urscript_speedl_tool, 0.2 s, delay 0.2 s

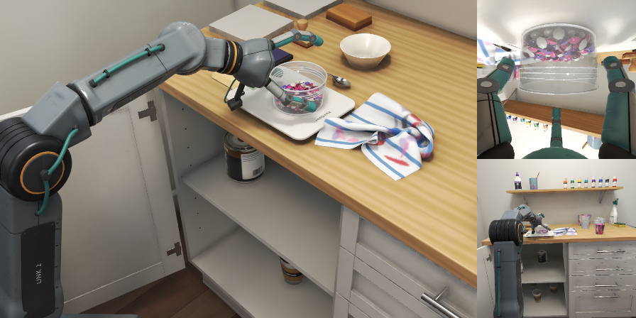R 91 576 942, 84 43 34, -13 -45 88, 134, tips 0 -78 146, 73 43 146, -55 31 147. Camera 1042, -4 64 77, 100 5 0

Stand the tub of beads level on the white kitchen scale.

speedl(in_tool([0.008, -0.008, -0.037, -0.02, 0.01, 0.04]), a=5)
rq_move(0)
set_thumb([0.000, -0.033, 0.002])
set_index([0.030, 0.014, 0.003])
set_middle([-0.044, 0.027, 0.001])
